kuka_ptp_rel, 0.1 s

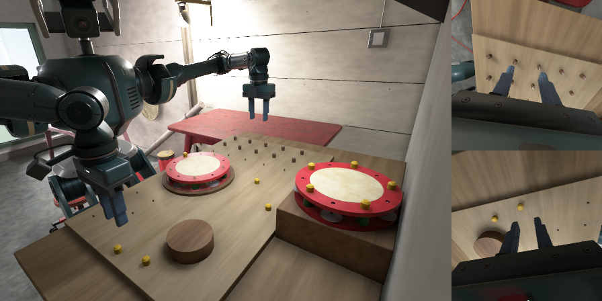R joints 116 43 -119 105 -74 76 -38, 451 -198 87, 0 0 -100, -100 -5 0, 28. L joints 128 82 -120 110 -82 96 -60, 379 412 121, 0 0 -100, 100 5 0, 46. Torso joints 270. Base. Camera 869 -348 376, -60 69 -40, 77 64 -5

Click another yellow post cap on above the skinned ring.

R: PTP_REL {A1 -0.10, A2 0.27, A3 -0.05, A4 -0.34, A5 -0.08, A6 0.08, A7 -0.56}
